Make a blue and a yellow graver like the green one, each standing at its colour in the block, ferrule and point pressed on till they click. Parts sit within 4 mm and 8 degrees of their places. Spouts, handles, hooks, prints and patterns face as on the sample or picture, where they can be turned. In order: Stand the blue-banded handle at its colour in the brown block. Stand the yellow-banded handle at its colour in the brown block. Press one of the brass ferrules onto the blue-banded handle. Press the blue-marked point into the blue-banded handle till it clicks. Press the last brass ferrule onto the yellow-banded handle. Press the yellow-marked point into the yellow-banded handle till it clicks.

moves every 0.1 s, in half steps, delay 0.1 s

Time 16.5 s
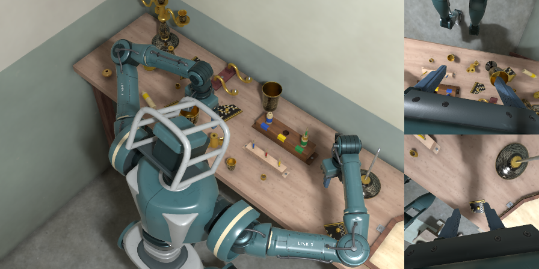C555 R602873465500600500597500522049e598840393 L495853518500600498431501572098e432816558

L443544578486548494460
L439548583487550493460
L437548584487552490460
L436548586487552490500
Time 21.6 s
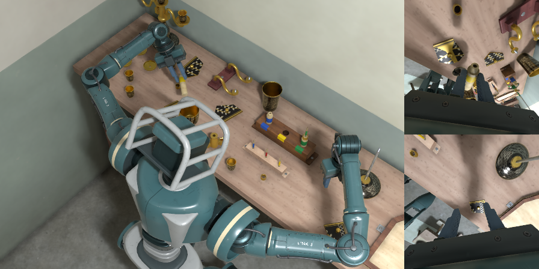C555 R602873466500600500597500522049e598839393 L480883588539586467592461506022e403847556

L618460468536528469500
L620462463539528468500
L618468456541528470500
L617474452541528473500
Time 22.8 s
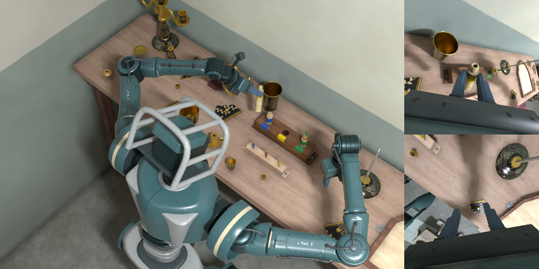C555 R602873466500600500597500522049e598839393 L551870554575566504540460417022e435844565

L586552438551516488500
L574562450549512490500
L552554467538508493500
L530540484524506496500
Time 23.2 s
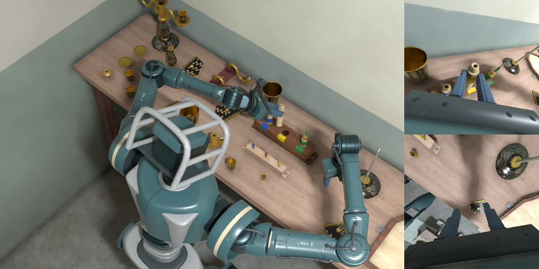C555 R602873466500600500597500522049e598839393 L569880541583554516526490404022e455849564

L511520497
L503508500503500500500
L500502503
hold
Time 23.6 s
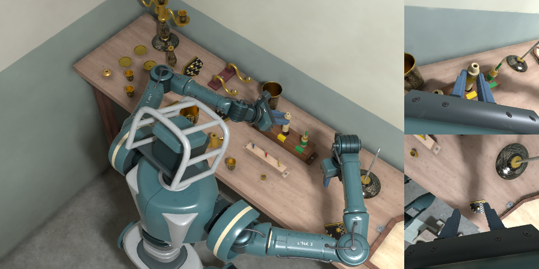C555 R602873466500600500597500522049e598839393 L572885538584550520523500403022e459853563

hold
hold
hold
L499500501
hold
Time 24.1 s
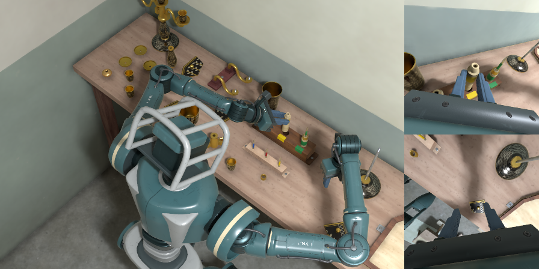C555 R602873466500600500597500522049e598839393 L572885539584550520523500403022e459853563

hold
hold
L503502497
L503506494
L504510493
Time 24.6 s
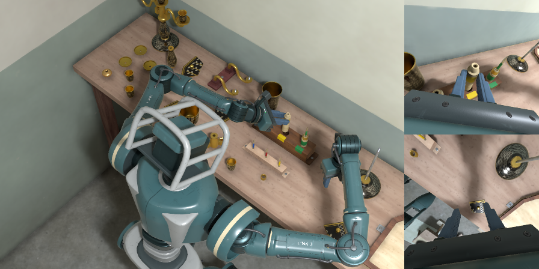C555 R602873466500600500597500522049e598839393 L573885538584550520523500403022e459853563

L506514491501500501500
L504520496
L501528499
L500534500
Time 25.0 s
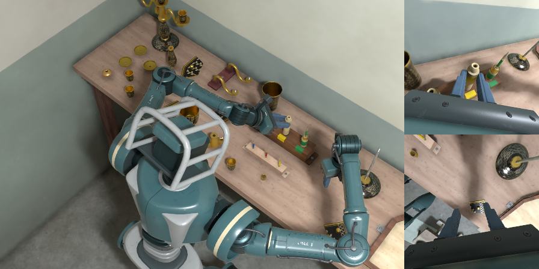C555 R602873466500600500597500522049e598839393 L573889537584551520523500403022e461854562

L500538500
L500538500
L500536500
L500526500
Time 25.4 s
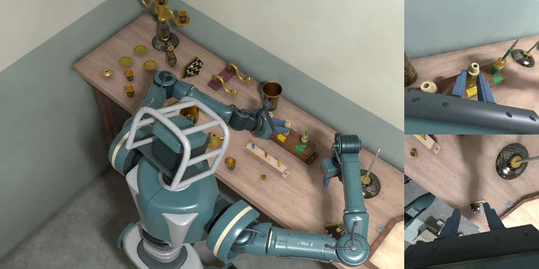C555 R602873466500600500597500522049e598839393 L573896537584551520523500403022e461859561

L500516500
hold
hold
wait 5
L500500500500500500513
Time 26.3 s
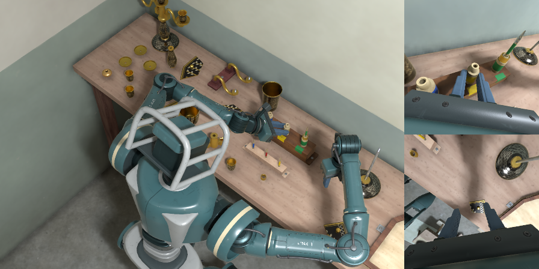C555 R602873466500600500597500522049e598839393 L573899537584551520523500403022e461862561

hold
hold
hold
L494494497
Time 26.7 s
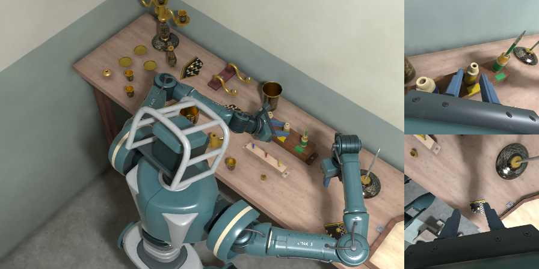C555 R602873466500600500597500522049e598839393 L573899537584551520523500403035e461862561

L483482495
L467460499497498503500
L452438512490494510500
L435424529482490516500
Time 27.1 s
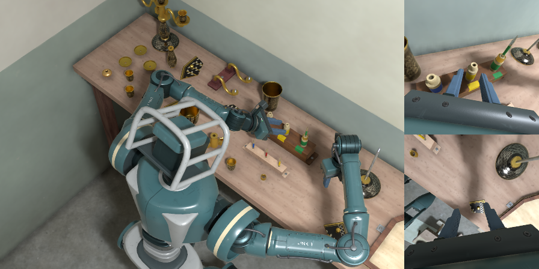C555 R602873466500600500597500522049e598839393 L569894537583552520524499403035e459859562

L420428542476488521500
L409442556476488524500
L402458563476486524500
L399476569476484524500
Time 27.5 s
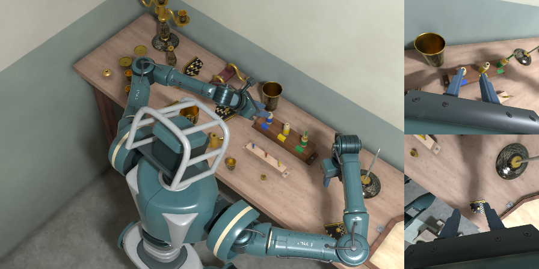C555 R602873466500600500597500522049e598839393 L552880547572567518534489406035e444845565

L396490572478484526500
L395502576478484526500
L395510576479482524500
L396518575480480526500e438500486
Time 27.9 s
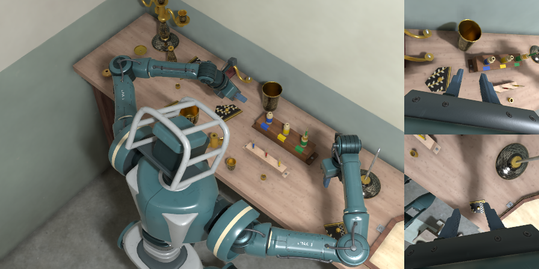C555 R602873466500600500597500522049e598839393 L530878562557581514547482414035e426842564

L397526573482480527500e449500486
L399532575483480526500e455504486
L400538573485480527500e462508488
L400542573485480527500e473506490
